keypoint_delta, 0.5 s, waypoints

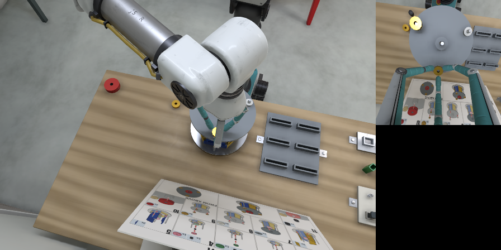R 58 580 244, 0 100 0, 79 0 -62, 27, tips 0 -20 199, 17 10 199, -18 10 199. Camera 738, -3 91 41, 100 3 0

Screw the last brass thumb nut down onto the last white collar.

R477468530472500468527500533t500492500i507504500m494504500
